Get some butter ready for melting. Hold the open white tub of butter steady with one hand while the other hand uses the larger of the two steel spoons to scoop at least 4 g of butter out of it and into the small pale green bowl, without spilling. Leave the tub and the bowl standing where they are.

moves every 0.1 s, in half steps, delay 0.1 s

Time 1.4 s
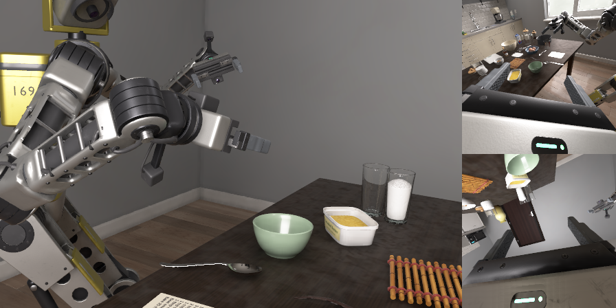C512 R499529431555527579420488559110e415551417 L489510563521522405408537488110e426542642

hold
R500502500496500496500 L509506491500498502500
R500506502489498493500 L524518477500492504500
R500510504481496490500 L535528466501488506500
R499514506472494485500 L538530462501488508500
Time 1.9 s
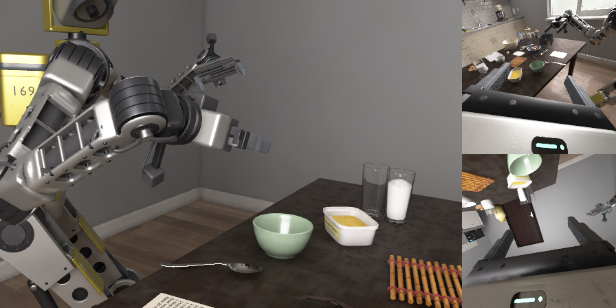C512 R499530431555529578420494559110e415551417 L492513560524522405408535485110e427542641

R499516506468494481500 L542532461501488508500
R501516506468494481500 L542532459501486508500
R501516506468494483500 L540532460501486510500
R501516506468494483500 L540532461501486508500
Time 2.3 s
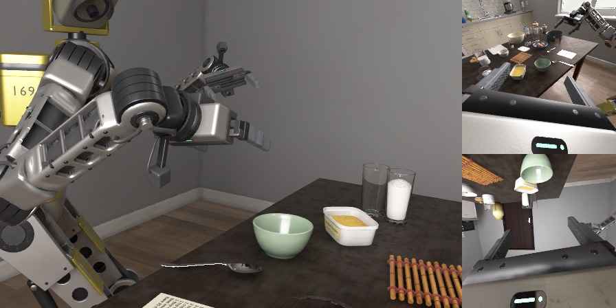C512 R499534432556539573418519554110e414552418 L501520551531525408407529476110e432544636

R501516506470492481500 L542532461501486508500
R501516506470492481500 L542532459501486508460
R500514504468492483500 L540532460501486508460
R500514504466492484460 L540532461501486508460
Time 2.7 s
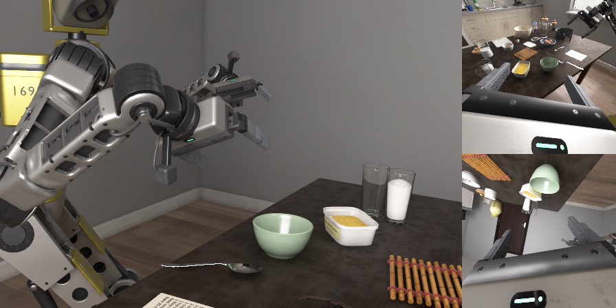C512 R500537433558547566419539544110e413553419 L510526543538527411408524468110e438545631

R499514506468490485460 L540532461501486508460
R499516506468490485460 L540532461501486508460
R501516506468488487470 L540532461501486506471
R501516506466486488500 L540532461499486506500
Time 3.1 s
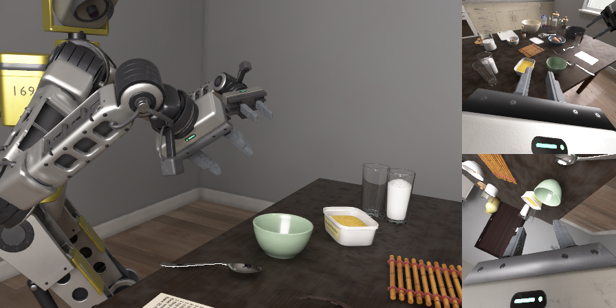C512 R499540435561556556423559523042e412554419 L520534534546530416411518458016e443546623

R498516504467486489500 L542534461499486508500
R498516504469488489500 L542534461499486508500
R500514504467486489500 L540532461499486506500
R501514506467486489500 L540532461499486506500
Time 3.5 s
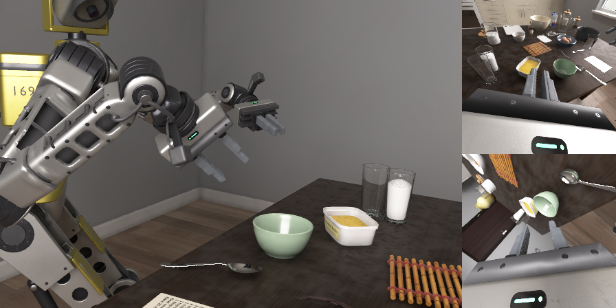C512 R499544436560564547428569499040e410553419 L529541525552532421415513449012e448548614

R499514506467486491500 L540532461499486506500
R498516504467484491500 L540530460499486506500e512510440
R500514504467484491500 L540532461499486506500e506520427
R500514504469484493500 L540532461499486506500e499524418
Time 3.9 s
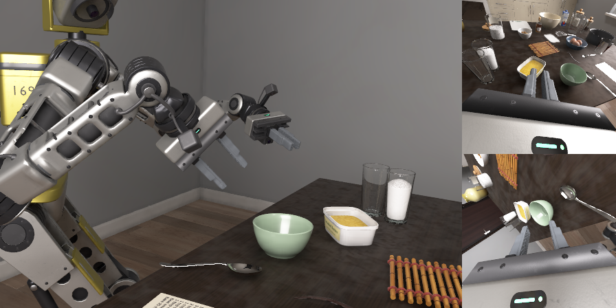C512 R499547437560571537434570473040e409552419 L538548516558534426420508440012e452549602

R498514504469482495500 L540536463499484506500e497520416
R498514504468482497500 L539538466499484506500e500506428
R498516504468482497500 L537542468499484506500
R499514506468482497500 L537542470498486504500
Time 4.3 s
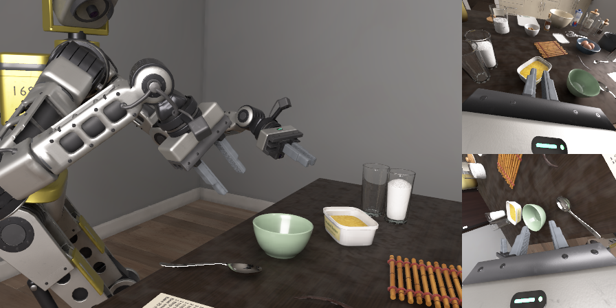C512 R499550438559576528441564451040e408550417 L545556509564536432426504433012e452553585

R498514504468480499500 L533540474498486504500
R498514504470480499500 L526534481498488504500
R498514504470480499500 L517522488498492502500
R498514504468482499500e499476486
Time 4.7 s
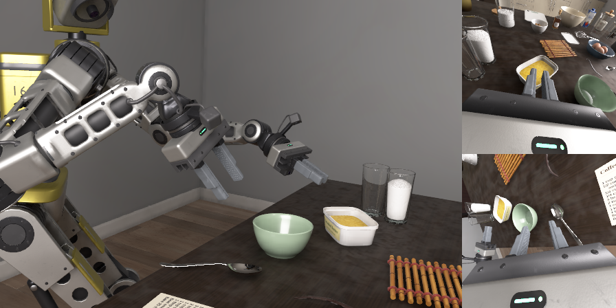C512 R499553439556581516452548426040e408547415 L553565503569538438433500426012e453550574

R498516504468480499500
R496522504470480501500
R494532503470480503500 L500502500
R494538501468480503500
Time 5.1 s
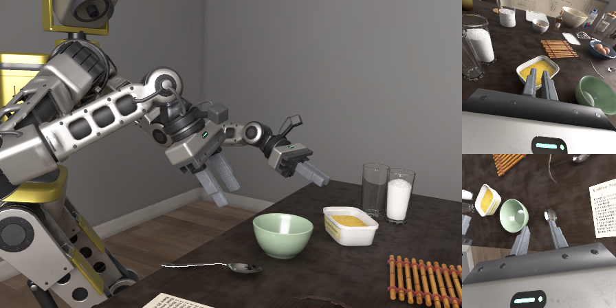C512 R498558440554584505464528411040e408543412 L553565502570537439434500425012e453549573

R492544499470480503500
R490550499472480505500
R492544499478484504500
R494532499484488504500
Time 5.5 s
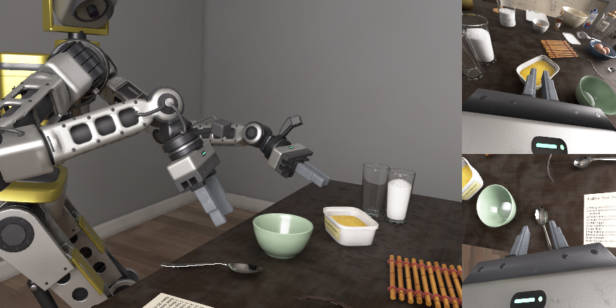C512 R496568440552585494478506403040e406540411 L553565502570537439434500425012e453549573

R496518498490494503500e500504502
hold
hold
R500500500
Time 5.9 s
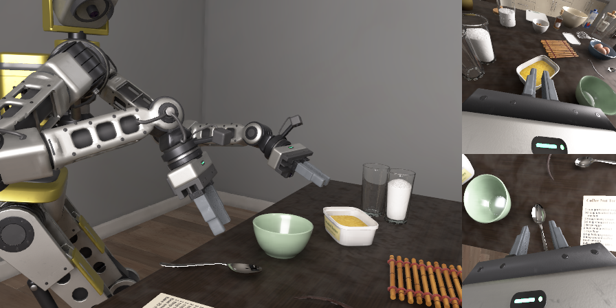C512 R496571439551586491482500402040e406540412 L553565502570537439434500425012e453549573

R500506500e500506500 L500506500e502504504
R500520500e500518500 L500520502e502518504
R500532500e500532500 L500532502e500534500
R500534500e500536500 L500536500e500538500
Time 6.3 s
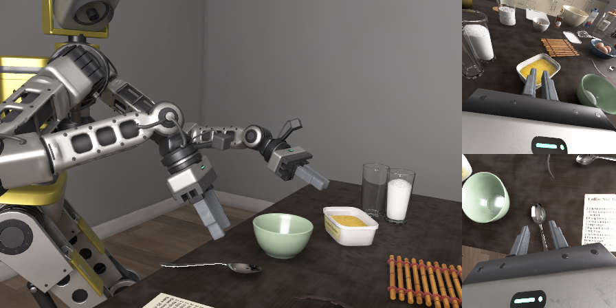C512 R496574439551586491482500402040e406541412 L553569503570537439434500425012e453551573

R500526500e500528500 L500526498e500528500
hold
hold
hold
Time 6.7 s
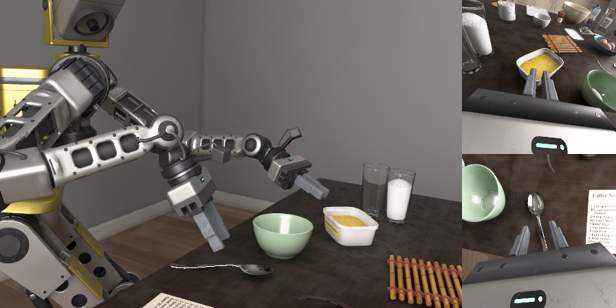C512 R496579439551586491482500402040e406547411 L553573502570537439434500425012e453557573

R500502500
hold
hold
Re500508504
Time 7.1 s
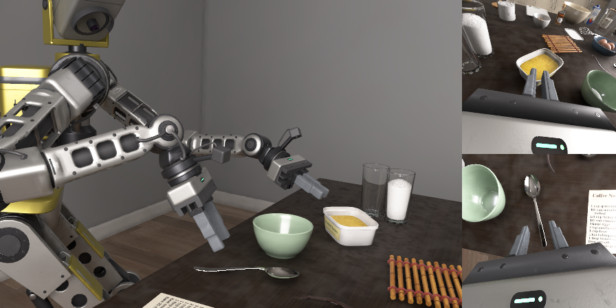C512 R496579439551586491482500402040e406547411 L553573502570537439434500425012e453556573

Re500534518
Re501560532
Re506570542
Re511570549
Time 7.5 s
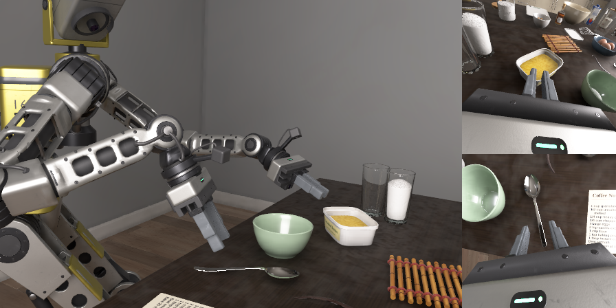C512 R496579439551586491482500402040e406554415 L553573502570537439434500425012e453556573

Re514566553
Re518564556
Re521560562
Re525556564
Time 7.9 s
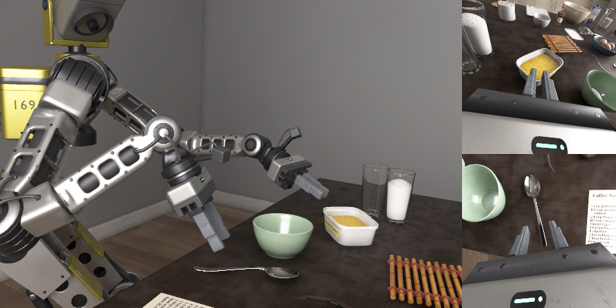C512 R496579439551586491482500402040e409569427 L553573502570537439434500425012e453557573

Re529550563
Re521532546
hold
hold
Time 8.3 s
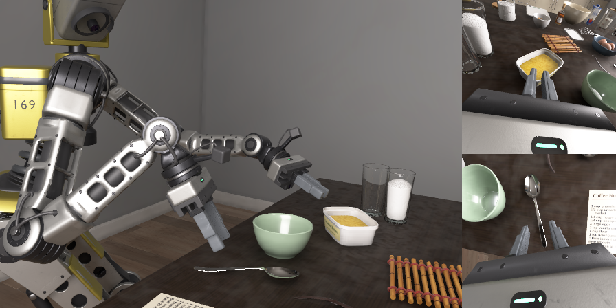C512 R496579439551586491482500402040e414579439 L553573502570537439434500425012e453556573

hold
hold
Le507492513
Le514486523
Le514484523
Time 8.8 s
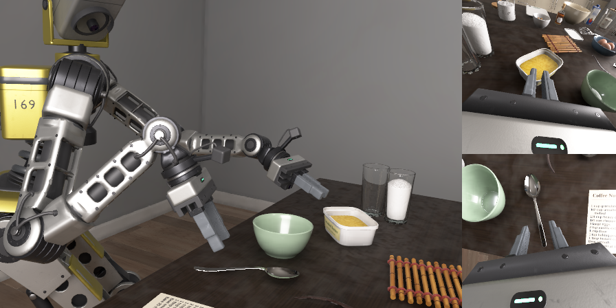C512 R496579439551586491482500402040e414579440 L553573502570537439434500425012e454556574

Le512484517
R512502499 L506504497
R530508497 L513514491
R542518494 L516518484
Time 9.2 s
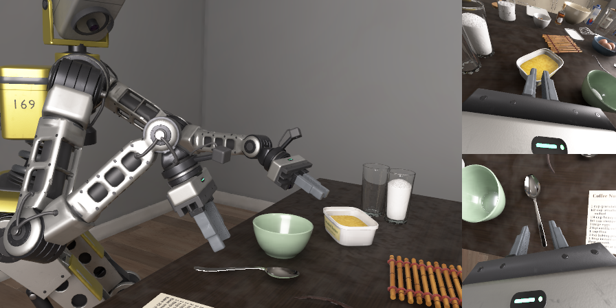C512 R497579439551586491482500402040e414579439 L554573502570537439434500425012e456552577

R545530491 L515520488
R538536494 L509520493
R528536495 L506520497
R518530498 L502514500
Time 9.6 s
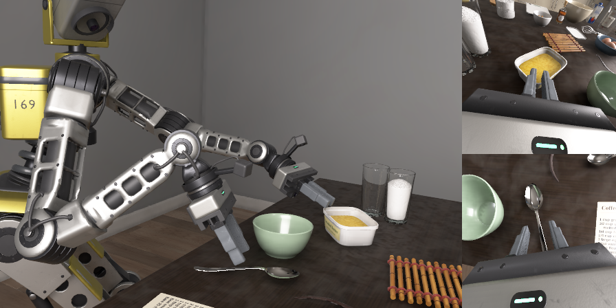C512 R506585438550586491482500402040e419579439 L557578500570537439434500425012e457549571

R514524499
R510514499
R504506500
hold
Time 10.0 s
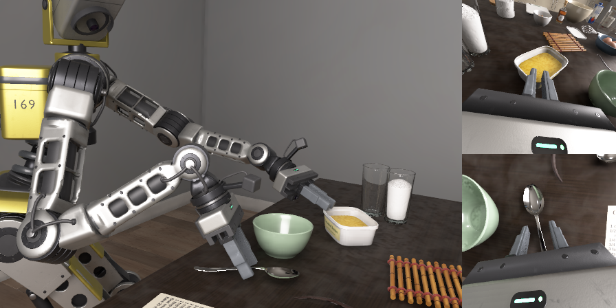C512 R509590437551586491482500402040e419580440 L557578500570537438434500425012e457548570

hold
R500500498500500500460
hold
R500500500
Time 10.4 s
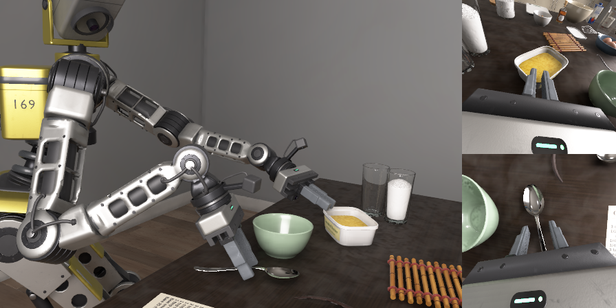C512 R509590437551586491482500402032e419580440 L557578500570536438434500425012e457548570

hold
hold
R500484500500496500500
R500462502500490500500
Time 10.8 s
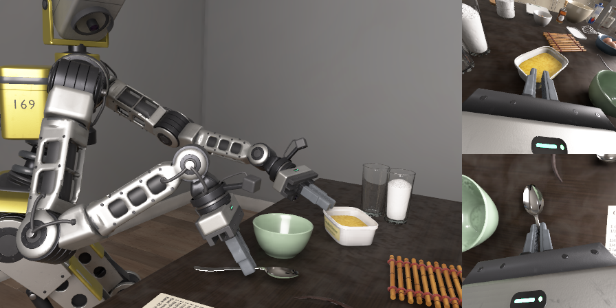C512 R509590437551586491482500402006e419580440 L557578500570536438434500425012e457548570

R502434504500484500500
R506412503500478500500e547462447
R515414506500472502500e546440425
R526434513498466504500e540426421
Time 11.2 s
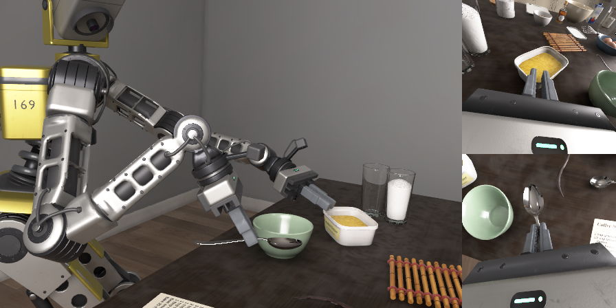C512 R510574438552586498496500400006e425575433 L557578500570536438434500425012e457549570

R536460518499464506500e533424432
R545484521501464506500e536440458
R547494523500464504500
R549498523498462504500
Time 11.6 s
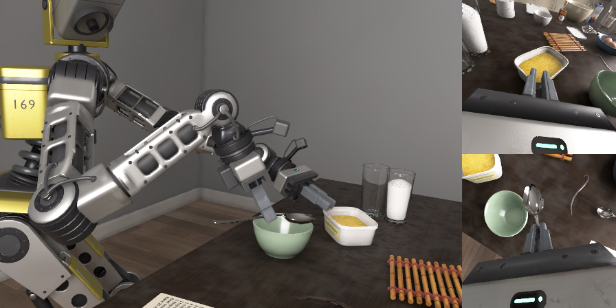C512 R517567442547588509520500402006e434560419 L557579500570537438434500425012e457548570

R549498523498462504500
R547496523498464504500
R547496521498464504500
R549496521498464504500
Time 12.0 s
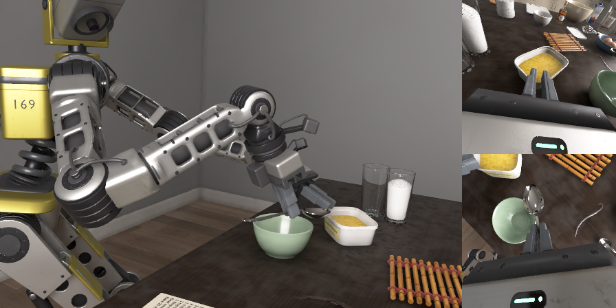C512 R528566447538590521550500413006e445551417 L557579500570537439434500425012e457548570

R547498521496464504500
R547498521494464503500
R547498521494464505500
R546498519492464505500
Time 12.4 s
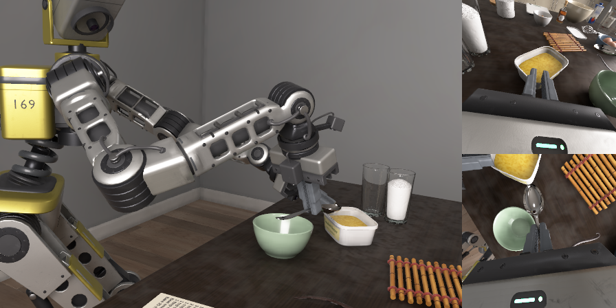C512 R539566452527592528572500430006e458546421 L557579500570537439434500425012e457548570

R546498519492464505500
R544496519490466505500
R544496517488466505500
R544498517488466505500
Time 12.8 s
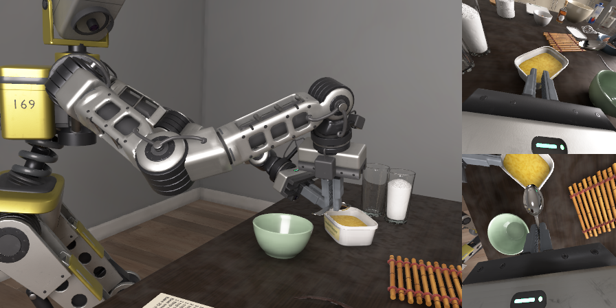C512 R548565456515595528588500452006e472541431 L557579500570537439434500425012e457548570

R540500520485470506500
R535504522477476507500
R525506525473484509500
R515508527471492509500
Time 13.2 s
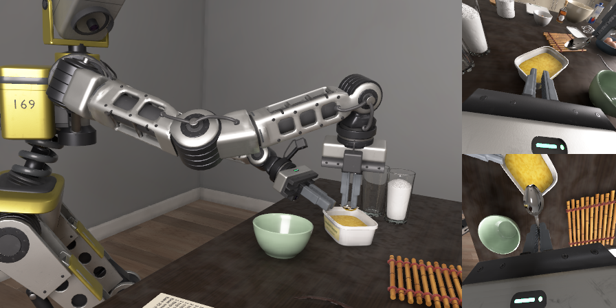C512 R557565461505599517596500472006e484533444 L557579500570537439434500425012e457548570

R508508521473498507500
R505506513480500504500
R503504508490500503500
R500502504496500500500
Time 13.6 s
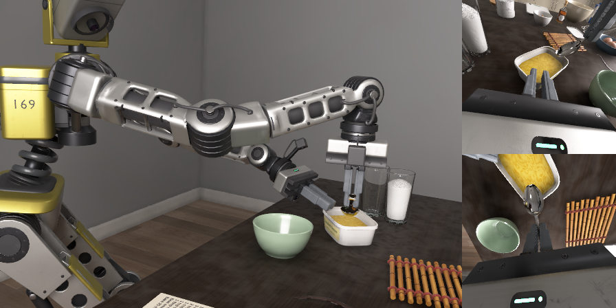C512 R558567465499600499597500474006e489530453 L557579500570537439434500425012e457548570

hold
hold
R502502500
R503514506494500503500
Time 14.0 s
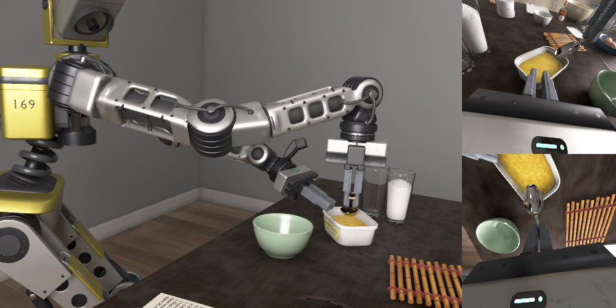C512 R558567465500600498597500474006e490530454 L557579500570537439434500425012e457548570

R503524514486500503500
R504528520484500504500
R504530516486500501500 L498508500
R503526514
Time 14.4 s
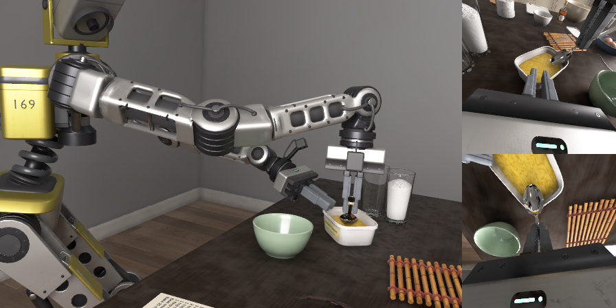C512 R559572468497599489597500474006e491530458 L557579500570537439434500425012e457548570

R501522512500500500500
R503520512504500500500
R503520512504500500500
R503516514504500500500
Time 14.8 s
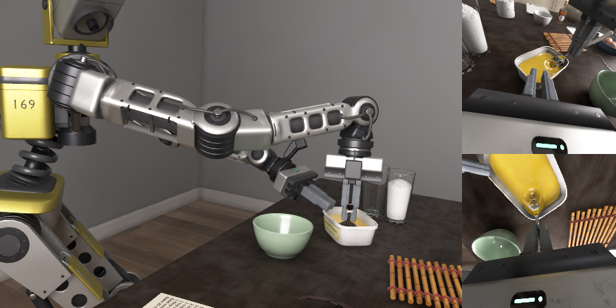C512 R559577470498599489597499474006e491532461 L557579500570536439434500425012e457548570

R506510517504500500500
R506506521504500498500
R506504521504500498500
R506504519504500500500
